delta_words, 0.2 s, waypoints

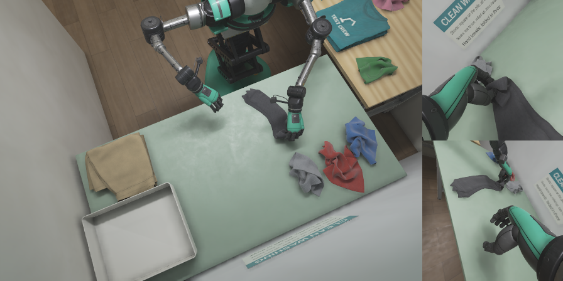R -22 1085 516, 0 100 1, 92 0 -39, 53, tips 15 14 124, 21 82 126, 4 82 125, -12 82 122, -27 84 110. L 344 1169 374, 0 97 -23, -4 23 97, 0, tips 16 -48 120, 21 -63 126, 4 -61 125, -12 -54 122, -27 -56 109. Base. Camera 1206, -2 96 29, 100 2 0

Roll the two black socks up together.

R right 17 away 4 cw 2 close 8t500501500i500499500m500499500r500497500l500498500 L right 11 down 7 near 16 tipnear 1t503480488i499521491m500509496r500500500l500500500
